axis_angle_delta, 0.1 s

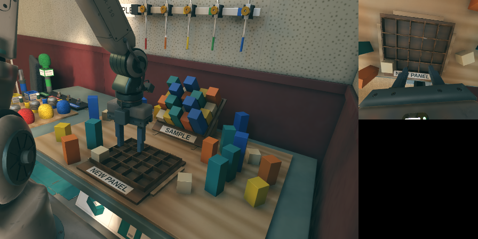R 393 74 105, 1 1 -100, 20 -98 -1, 54. Base. Camera 10 -317 408, 79 49 -38, 55 -83 7

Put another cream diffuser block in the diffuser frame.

position: 1.3 -5.4 -0.4; rotation: -0.08 0.00 1.00 6.0
base: 0.0 0.0 0.0
